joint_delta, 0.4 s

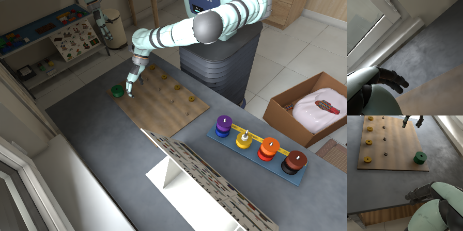R joints 40 94 -25 105 143 -93 12, 423 -367 901, -45 -3 -89, 64 69 -34, 81, tips 13 -10 103, 18 89 104, 3 90 105. L joints 113 32 -102 95 -142 88 -93, 568 9 842, 0 0 -100, -95 -30 0, 66, tips 13 0 105, 20 -78 105, 5 -78 105. Torso joints 161. Base. Camera 873 617 1500, -38 -47 -80, -72 70 -7

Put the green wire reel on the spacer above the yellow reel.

R500500500500500501500500t500500500i500500500m500500500 L495330525263552459408501t500501500i499500500m500500500
